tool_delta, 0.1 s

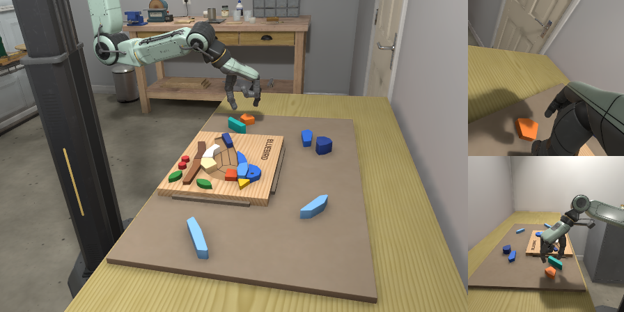R 21 416 1158, 4 100 1, 98 -4 21, 33, tips 20 20 149, 19 92 150, 8 52 90, -13 49 80. Base. Camera 509, -2 47 88, 100 4 0

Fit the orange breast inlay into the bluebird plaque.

R510506502500501488500t500500500i500500500m500500500r500500500 B500500500
